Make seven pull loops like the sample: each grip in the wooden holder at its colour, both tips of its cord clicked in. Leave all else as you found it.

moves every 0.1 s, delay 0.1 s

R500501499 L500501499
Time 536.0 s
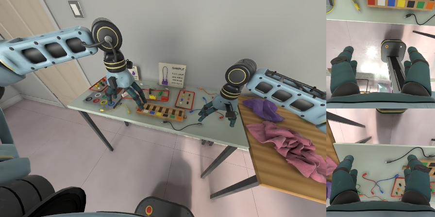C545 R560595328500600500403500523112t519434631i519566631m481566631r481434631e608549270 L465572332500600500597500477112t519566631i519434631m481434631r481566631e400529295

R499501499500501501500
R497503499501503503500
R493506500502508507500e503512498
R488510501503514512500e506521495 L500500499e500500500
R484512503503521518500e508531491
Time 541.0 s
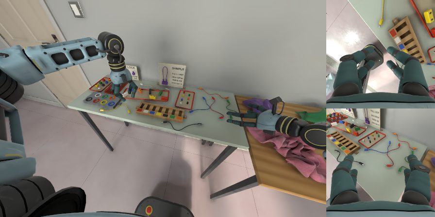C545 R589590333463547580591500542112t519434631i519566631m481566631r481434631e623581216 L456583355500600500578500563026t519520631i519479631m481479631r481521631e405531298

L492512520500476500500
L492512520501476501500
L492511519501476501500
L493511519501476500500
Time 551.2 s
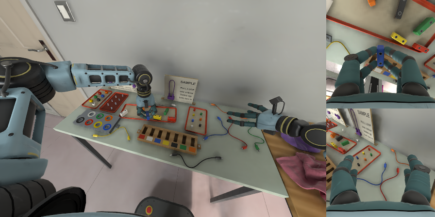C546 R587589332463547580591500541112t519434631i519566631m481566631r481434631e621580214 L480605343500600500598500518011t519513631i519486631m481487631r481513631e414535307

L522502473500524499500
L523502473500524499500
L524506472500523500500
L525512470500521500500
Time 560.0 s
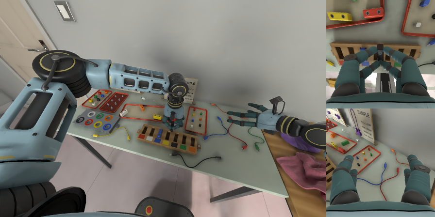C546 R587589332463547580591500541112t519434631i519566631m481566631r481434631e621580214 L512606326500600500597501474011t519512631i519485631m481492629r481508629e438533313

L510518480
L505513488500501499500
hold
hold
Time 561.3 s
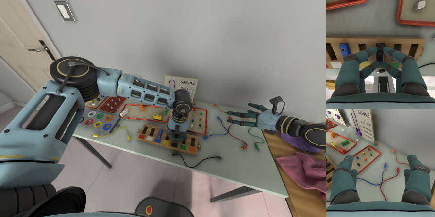C546 R587589332463547580591500541112t519434631i519566631m481566631r481434631e621580215 L516616319501600501596499473010t518512630i519485630m481491629r481507628e443537314

Li500515494m500511496r500492496
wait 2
L500507500
L501504500
L501498500
L501493500
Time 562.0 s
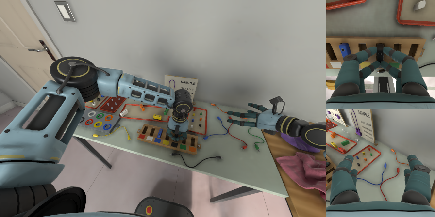C546 R587589332463547580591500541112t519434631i519566631m481566631r481434631e621580215 L516616319501600501596499473010t518512630i519485630m481491629r481507628e443537314

L501490500
L500488500
hold
L500495499
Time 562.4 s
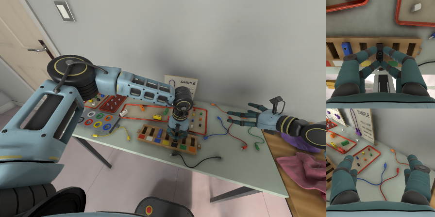C546 R587589332463547580591500541112t519434631i519566631m481566631r481434631e621580214 L516613319501600500596499473011t518512630i519485630m481491629r481507628e443536313

hold
hold
hold
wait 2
L498505500498499496500
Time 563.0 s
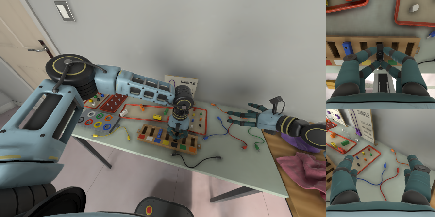C546 R587589332463547580591500541112t519434631i519566631m481566631r481434631e621580214 L516612319501600500596499473011t518512630i519485630m481491629r481507628e442536313

L498509500497499492500
L497514500497499492500
L498517500
L500519499m500512494r500493497
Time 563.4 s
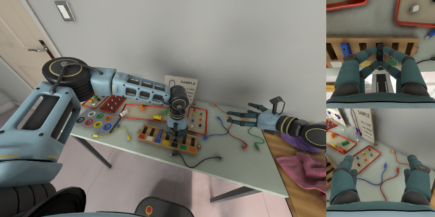C545 R588589333463547580591500542112t519434631i519566631m481566631r481434631e622580215 L517614320508600498596492475011t519511630i519484631m481491629r481507627e440538314

L501519499
L501517498
hold
hold
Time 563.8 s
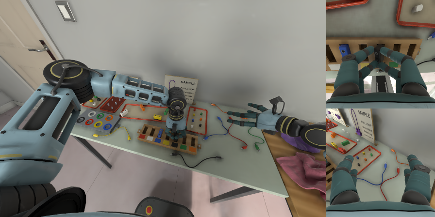C545 R588589333463547580591500542112t519434631i519566631m481566631r481434631e622580216 L517616320509600497596491475011t519506627i519479632m481487630r481502623e439539314

hold
L503510498
L503507498
L503504498
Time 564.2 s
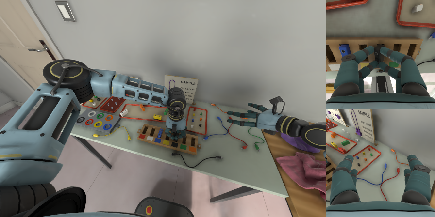C545 R588589333463547580591500542112t519434631i519566631m481566631r481434631e622580216 L517616321509600498596491475011t519506627i519479633m481487630r481502624e439539314

L503502498
L503501497501500502500
L503501496502501504500
L503501496502501506500m500515494
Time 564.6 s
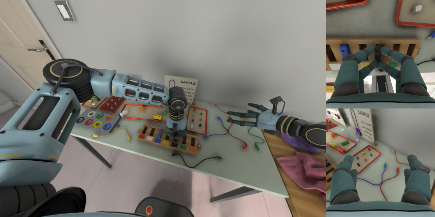C545 R588589333463547580591500542112t519434631i519566631m481566631r481434631e622580215 L517615320507600498596492475011t519507628i519480632m481487630r481503625e439539314

L503502496502501507500
L502502496502501505500e513494499
L501503497i500518493m500513495r500494498
hold
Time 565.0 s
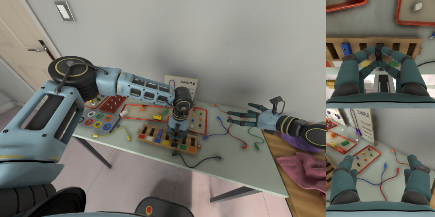C546 R587589332463547580591500541112t519434631i519566631m481566631r481434631e621580214 L516614319500600500596499473011t519508629i519481632m481488630r481504626e443537314

hold
hold
L500501498
L500499498499500502500
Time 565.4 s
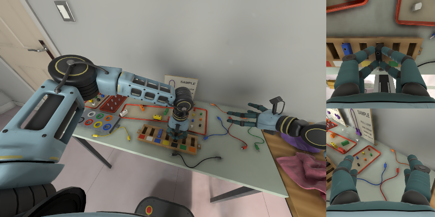C546 R587589332463547580591500541112t519434631i519566631m481566631r481434631e621580214 L516614319500600500596500472011t519508629i519481632m481489630r481504626e443536313

L502498499498500507500
L503499500496500514500t500493497i500516494m500510496r500492496
L505500502495500518500
L505501502495500520500
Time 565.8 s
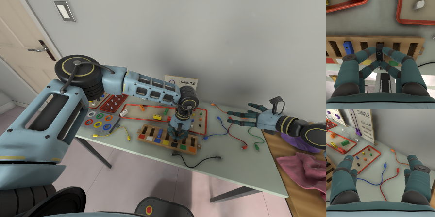C546 R587589332464547580591500541112t519434631i519566631m481566631r481434631e621580214 L517613319491600497596508472011t519510630i519483631m481490630r481506628e447536313

L504501501495500518500t500492496i500514495r500491495
L503501500496500514500
L501501499498500509500
hold
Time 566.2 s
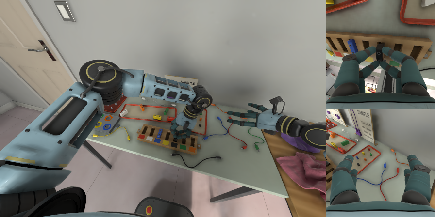C546 R587589332463547580591500541112t519434631i519566631m481566631r481434631e620580214 L517613320473596492593524471011t519510629i519483631m481490630r481506627e460539312

Lm500509496r500490494
hold
hold
L498502500496500497500
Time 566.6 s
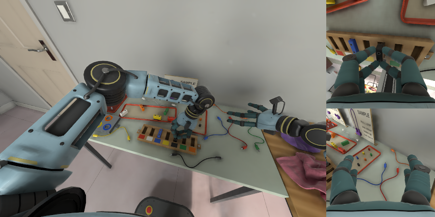C546 R587589332463547580591500541112t519434631i519566631m481566631r481434631e620580214 L518613319469595491592527471011t519510629i519483631m481490630r481506627e462539311

L497504501492499495500t500491496i500513496m500508497r500489494
L497506501492499495500
L498508500
L499508499
